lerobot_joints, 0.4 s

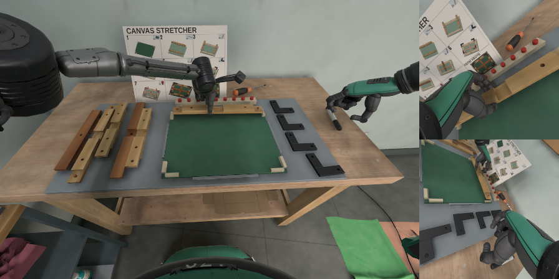R joints 45 87 -40 93 114 -64 -46, 462 -433 133, -1 0 -100, 71 70 0, 23, tips 16 20 106, 17 73 108, 6 43 74, -10 41 66, -21 39 60. L joints 104 8 -118 72 70 -52 78, 614 -34 61, 0 -4 -100, -100 0 0, 30, tips 15 -25 124, 24 -70 125, 7 -70 125, -10 -43 56, -22 -42 51. Torso joints 292. Base. Head -3 46. Camera 114 -5 462, 64 -4 -77, -5 -100 0
{"right_j1.pos": 45.2, "right_j2.pos": 87.4, "right_j3.pos": -39.8, "right_j4.pos": 92.7, "right_j5.pos": 113.8, "right_j6.pos": -64.0, "right_j7.pos": -46.0, "right_grip.pos": 24, "right_thumb_x.pos": 16.4, "right_thumb_y.pos": 20.2, "right_thumb_z.pos": 106.0, "right_index_x.pos": 16.8, "right_index_y.pos": 73.1, "right_index_z.pos": 107.9, "right_middle_x.pos": 5.9, "right_middle_y.pos": 43.5, "right_middle_z.pos": 74.3, "right_ring_x.pos": -9.8, "right_ring_y.pos": 40.5, "right_ring_z.pos": 66.1, "right_little_x.pos": -21.4, "right_little_y.pos": 39.0, "right_little_z.pos": 60.0, "left_j1.pos": 103.9, "left_j2.pos": 8.0, "left_j3.pos": -117.7, "left_j4.pos": 71.9, "left_j5.pos": 69.6, "left_j6.pos": -52.4, "left_j7.pos": 78.5, "left_grip.pos": 31, "left_thumb_x.pos": 15.2, "left_thumb_y.pos": -25.2, "left_thumb_z.pos": 124.3, "left_index_x.pos": 23.7, "left_index_y.pos": -70.3, "left_index_z.pos": 125.1, "left_middle_x.pos": 7.0, "left_middle_y.pos": -70.2, "left_middle_z.pos": 124.9, "left_ring_x.pos": -10.1, "left_ring_y.pos": -43.2, "left_ring_z.pos": 55.8, "left_little_x.pos": -21.9, "left_little_y.pos": -41.8, "left_little_z.pos": 51.2, "t1.pos": 291.5, "forward.pos": 0.0, "left.pos": 0.0, "turn_left.pos": 0.0, "pan.pos": -3.1, "tilt.pos": 45.6}

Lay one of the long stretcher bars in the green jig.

{"right_j1.pos": 45.2, "right_j2.pos": 87.4, "right_j3.pos": -39.8, "right_j4.pos": 92.7, "right_j5.pos": 113.7, "right_j6.pos": -64.0, "right_j7.pos": -46.0, "right_grip.pos": 24, "right_thumb_x.pos": 16.3, "right_thumb_y.pos": 20.1, "right_thumb_z.pos": 106.0, "right_index_x.pos": 16.8, "right_index_y.pos": 73.2, "right_index_z.pos": 107.9, "right_middle_x.pos": 5.8, "right_middle_y.pos": 43.4, "right_middle_z.pos": 73.7, "right_ring_x.pos": -9.9, "right_ring_y.pos": 40.5, "right_ring_z.pos": 66.1, "right_little_x.pos": -21.2, "right_little_y.pos": 39.0, "right_little_z.pos": 60.1, "left_j1.pos": 102.6, "left_j2.pos": 9.0, "left_j3.pos": -117.1, "left_j4.pos": 72.7, "left_j5.pos": 67.4, "left_j6.pos": -51.5, "left_j7.pos": 79.9, "left_grip.pos": 16, "left_thumb_x.pos": 18.1, "left_thumb_y.pos": -55.7, "left_thumb_z.pos": 113.3, "left_index_x.pos": 21.5, "left_index_y.pos": -55.6, "left_index_z.pos": 121.1, "left_middle_x.pos": 6.0, "left_middle_y.pos": -54.6, "left_middle_z.pos": 119.0, "left_ring_x.pos": -10.2, "left_ring_y.pos": -43.5, "left_ring_z.pos": 55.6, "left_little_x.pos": -21.2, "left_little_y.pos": -40.9, "left_little_z.pos": 51.9, "t1.pos": 292.1, "forward.pos": 0.0, "left.pos": -0.1, "turn_left.pos": 0.0, "pan.pos": -3.0, "tilt.pos": 45.5}
